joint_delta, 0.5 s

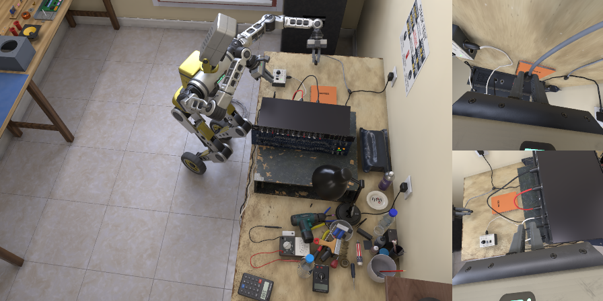R joints 121 15 -63 93 -91 99 54, 410 25 1129, 57 29 -77, 46 -89 0, 12. L joints 75 84 -71 64 133 -84 -80, 441 506 846, 38 -63 -68, 86 52 0, 16. Torso joints 226. Base. Camera 1037 -1105 2587, -34 39 -85, 82 57 -6

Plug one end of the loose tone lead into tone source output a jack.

R499503501502500500500500 L503496502500493499506484 B487499525
